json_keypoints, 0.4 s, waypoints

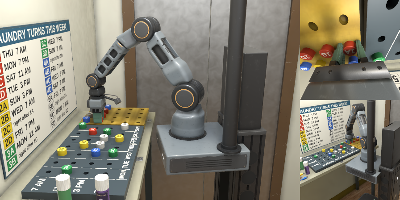R 441 -203 38, 0 0 -100, 19 98 0, 32. Base. Camera 328 1158 540, -9 -95 -29, -99 10 -2
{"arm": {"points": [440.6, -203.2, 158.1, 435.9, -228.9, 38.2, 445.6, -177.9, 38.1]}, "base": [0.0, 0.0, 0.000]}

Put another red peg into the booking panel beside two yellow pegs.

{"arm": {"points": [441.1, -201.1, 188.8, 437.8, -222.8, 68.9, 445.5, -180.5, 68.7]}, "base": [0.3, 0.0, 0.001]}
